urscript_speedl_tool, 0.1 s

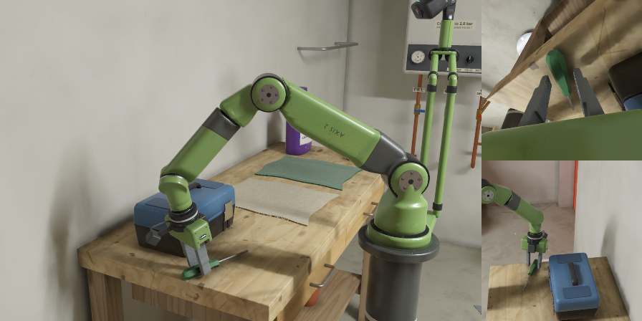R -95 555 1007, 20 97 17, -65 0 76, 41. Camera 1390, 0 28 96, 100 0 0

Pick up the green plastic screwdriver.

speedl(in_tool([0.001, -0.005, 0.020, 0.00, 0.00, 0.00]), a=5)
rq_move(155)
